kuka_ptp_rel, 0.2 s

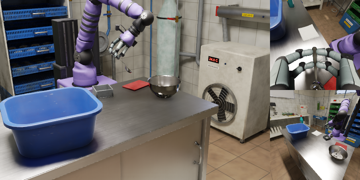R joints -18 14 0 99 -27 101 -138, 391 -13 234, -36 -59 -72, -90 41 12, 6, tips 18 -12 130, 18 11 130, -18 10 131, -18 -10 131. Torso joints 511. Camera 1690 -854 619, -75 57 -35, 61 79 -1

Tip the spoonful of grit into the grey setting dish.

PTP_REL {A1 -2.03, A2 3.71, A3 1.07, A4 -6.91, A5 2.05, A6 2.27, A7 4.34}
GRIP(0.0)
